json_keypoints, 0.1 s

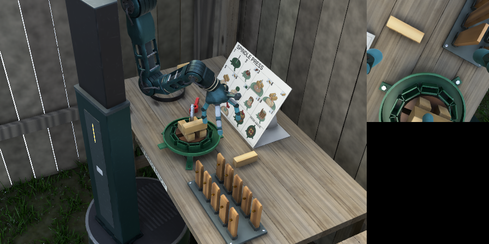R 187 -354 187, -4 -30 -95, -96 27 -4, 132, tips 0 -75 152, 64 37 153, -65 37 153. Base. Camera -825 -1303 1302, 51 59 -63, 76 -65 1
{"arm": {"points": [192.3, -318.3, 301.4, 260.7, -374.9, 190.4, 114.3, -333.4, 183.6], "thumb": [0.0, -74.6, 152.2], "index": [64.3, 37.1, 152.6], "middle": [-64.7, 37.3, 152.8]}, "base": [0.0, 0.0, 0.000]}

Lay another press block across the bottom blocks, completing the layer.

{"arm": {"points": [213.5, -372.0, 271.1, 282.7, -426.1, 159.4, 150.1, -352.3, 145.4], "thumb": [0.0, -74.5, 152.3], "index": [64.2, 37.5, 152.5], "middle": [-64.4, 37.7, 152.8]}}
